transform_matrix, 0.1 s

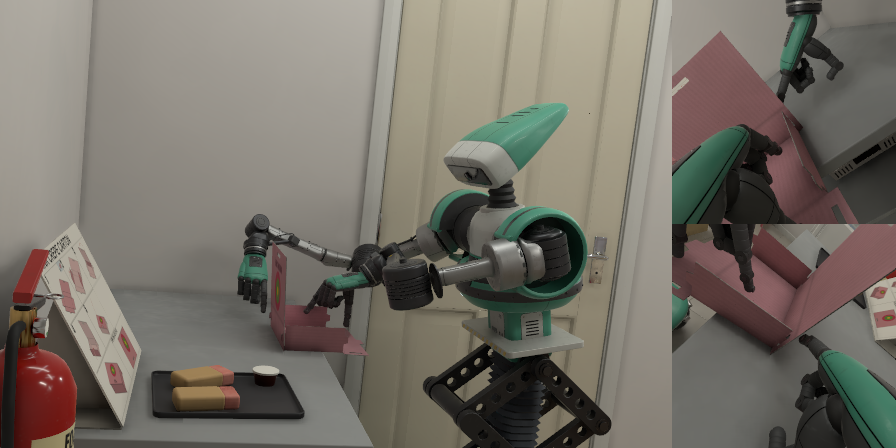R 580 -290 27, 0 -5 -100, 10 99 -5, 61, tips 16 17 107, 27 144 97, 6 43 75, -10 41 66, -22 39 60. L 420 -171 45, 26 -3 -97, -96 5 -26, 64, tips 15 7 124, 15 -99 126, 6 -44 74, -10 -41 64, -21 -39 59. Base. Camera 870 1698 498, -23 -97 -11, -97 22 10
right matrix: -0.995 0.096 -0.001 0.580 0.096 0.994 -0.049 -0.290 -0.004 -0.049 -0.999 0.027; gripper: 0.061; thumb: 0.016 0.017 0.107; index: 0.027 0.144 0.097; middle: 0.006 0.043 0.075; ring: -0.010 0.041 0.066; little: -0.022 0.039 0.060
left matrix: -0.057 -0.964 0.260 0.420 -0.998 0.052 -0.029 -0.171 0.014 -0.261 -0.965 0.045; gripper: 0.064; thumb: 0.015 0.007 0.124; index: 0.015 -0.099 0.126; middle: 0.006 -0.044 0.074; ring: -0.010 -0.041 0.064; little: -0.021 -0.039 0.059
base: 0.000 0.000 0.000

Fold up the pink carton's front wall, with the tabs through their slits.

right gripper: 0.062; thumb: 0.017 0.017 0.107; little: -0.021 0.039 0.060
left matrix: -0.102 -0.916 0.387 0.388 -0.995 0.092 -0.046 -0.172 0.007 -0.389 -0.921 0.051; gripper: 0.065; thumb: 0.015 0.007 0.125; index: 0.015 -0.101 0.125; ring: -0.010 -0.041 0.066; little: -0.021 -0.039 0.060
